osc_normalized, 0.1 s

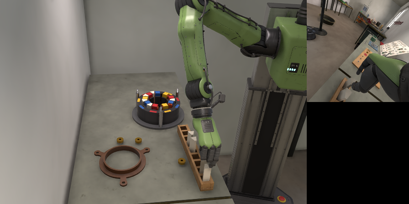R 510 -299 119, 0 0 -100, 92 40 0, 15, tips 15 26 124, 15 69 126, 6 43 74, -10 41 66. Base. Camera 1219 -337 725, -85 -17 -50, -21 98 2

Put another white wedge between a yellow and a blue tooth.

[-0.004, -0.002, -0.009, 0.012, 0.006, -0.014, 0.68, 0.000, 0.000, 0.000, 0.000, 0.000, 0.000, 0.000, 0.000, 0.000, 0.000, 0.000, 0.000, 0.000, 0.000, 0.000]
